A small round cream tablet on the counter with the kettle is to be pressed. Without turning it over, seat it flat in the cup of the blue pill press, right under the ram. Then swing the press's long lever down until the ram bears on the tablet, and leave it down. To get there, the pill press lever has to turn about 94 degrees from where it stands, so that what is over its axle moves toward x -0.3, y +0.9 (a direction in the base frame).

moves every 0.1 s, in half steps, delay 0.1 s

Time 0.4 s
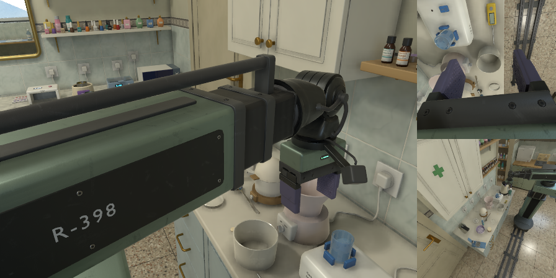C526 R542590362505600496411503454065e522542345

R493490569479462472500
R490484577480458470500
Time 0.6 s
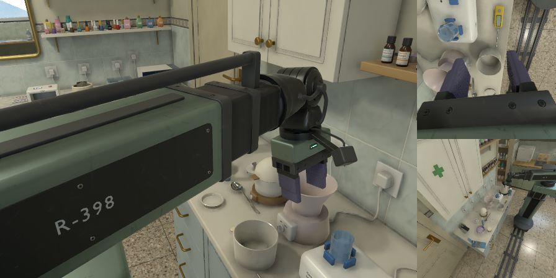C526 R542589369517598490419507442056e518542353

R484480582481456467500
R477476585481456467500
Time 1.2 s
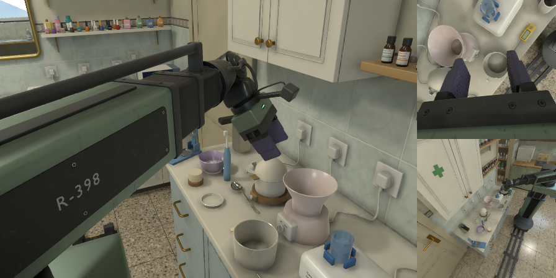C526 R533581398558580487462513408056e497541379

R447462587485460467500
R442460585488462468500
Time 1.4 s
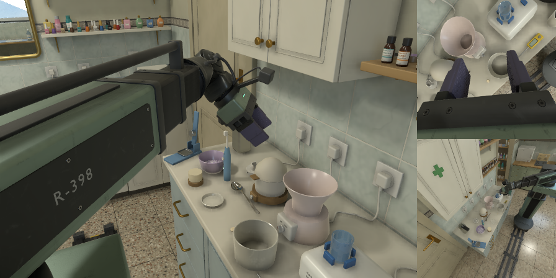C526 R527576408570571492479510403056e488541386

R437458581489466470500
R433460576489468470500
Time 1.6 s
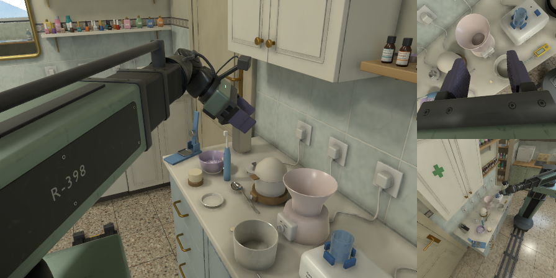C526 R521572417578562499494507400056e479542392

R440464562491472475500
R452472545495478480500
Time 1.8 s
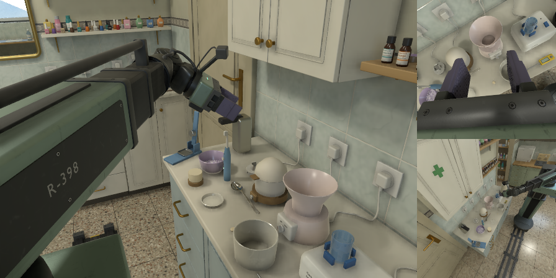C526 R513568425584553507506503400056e470542396

R471482528497488488500
hold
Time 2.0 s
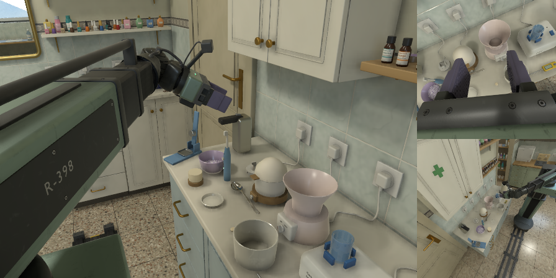C526 R508565430587548512513500401056e464542399

R498500501500498500500
R501500497
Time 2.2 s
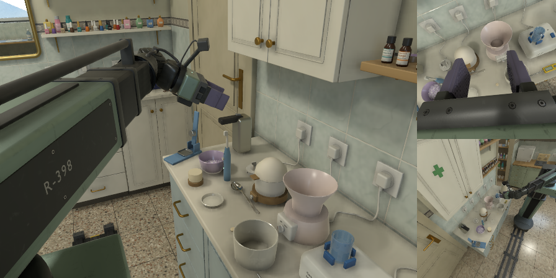C526 R508564431587547512514500401056e463542400

hold
R501502502
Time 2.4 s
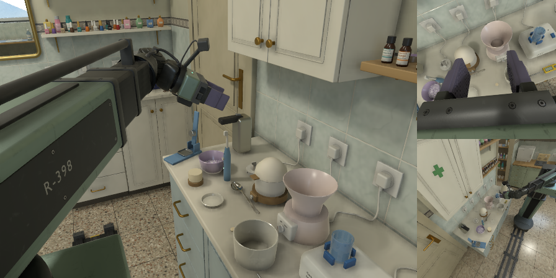C526 R508564430587547513515500401056e463542399

R500506500e500506500
R500514500e500514500
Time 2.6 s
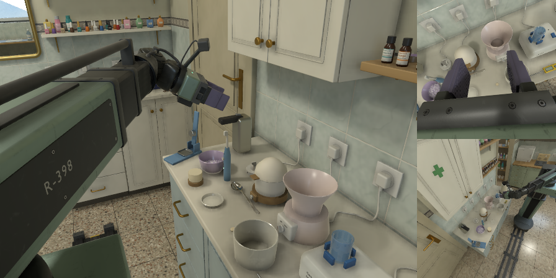C526 R508565430587547513515500401056e463542399

R500522500e500522500
R500528500e500528500
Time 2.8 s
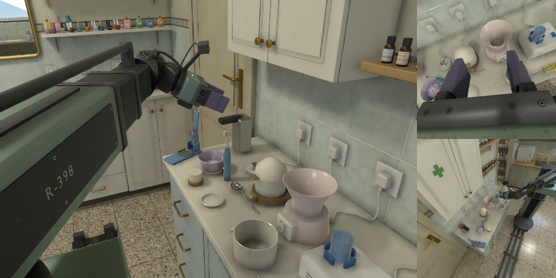C526 R508567430587547513515500401056e463543399

R500534500e500534500
R500540500e500538500
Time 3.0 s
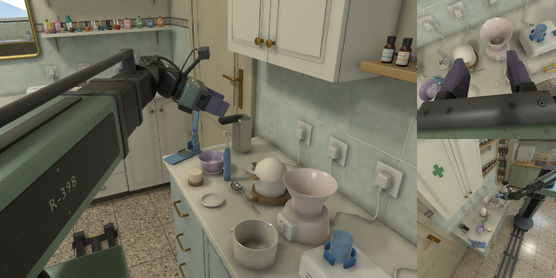C526 R508570430587547513515500401056e463546399

R500546500e502542499
R500552500e503542501
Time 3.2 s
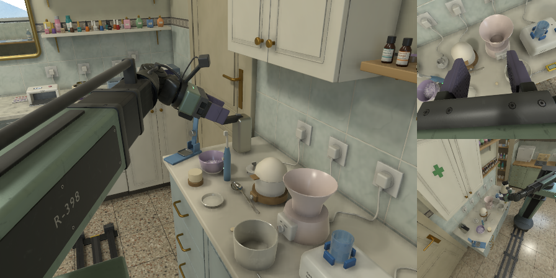C526 R508575430587547513515500401056e463550399

R500554500e503542501
R500552500e503542501
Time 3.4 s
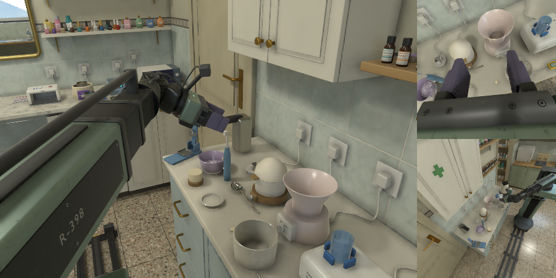C526 R508580430587548513515500401056e463555399

R500550500e500542500
R500550500e500542500
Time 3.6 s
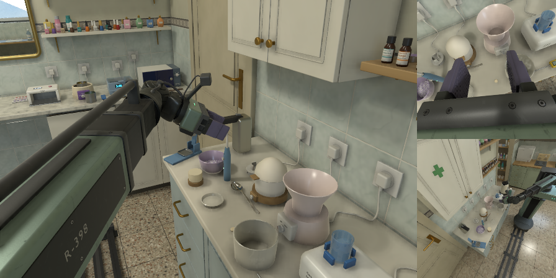C526 R508585430586549513515500401056e463560399

R500550500e500542500
R500548500e500542500
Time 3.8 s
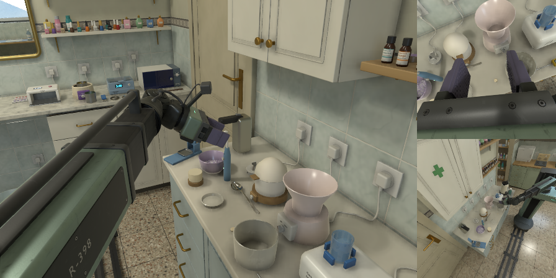C526 R508590430586549513515500401056e463565399

R500548500e500542500
R500548500e500542500
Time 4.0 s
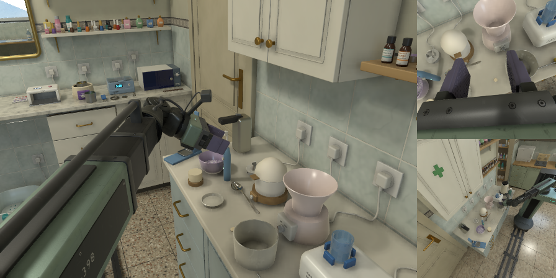C526 R508595430587549513515500401056e463570399

R500548500e500542500
R500550500e500542500
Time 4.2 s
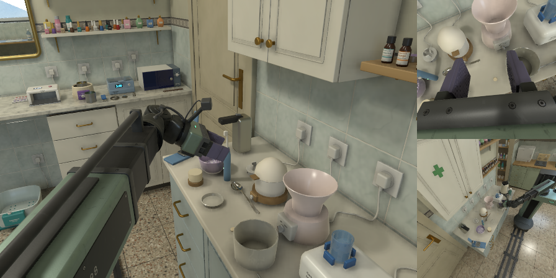C526 R508600430587548513515500401056e463575399

R500550500e500542500
R500550500e500542500
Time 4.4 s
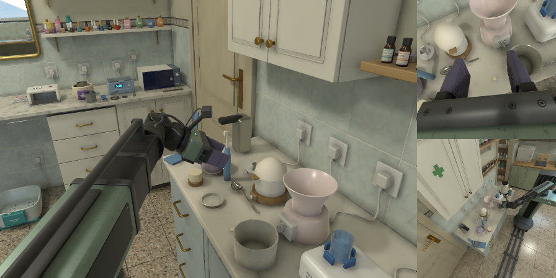C526 R508605430586549513515500401056e463580399

R500550500e500542500
R500552500e500542500
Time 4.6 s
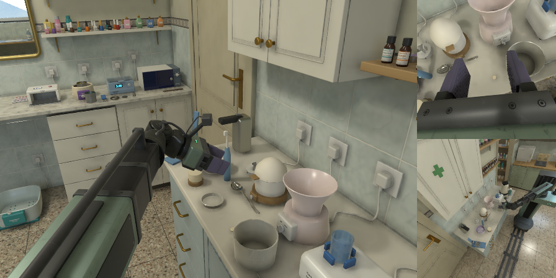C526 R508610430586549513515500401056e463585399

R500548500e500542500
R500548500e500542500
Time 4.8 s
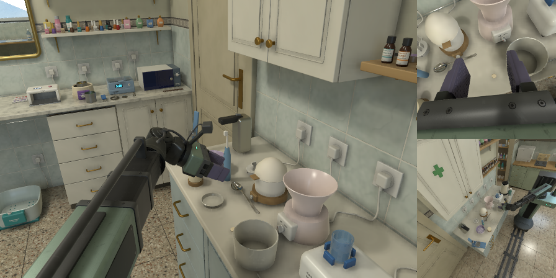C526 R508615430586549513515500401056e463590399

R500548500e500542500
R500550500e500542500
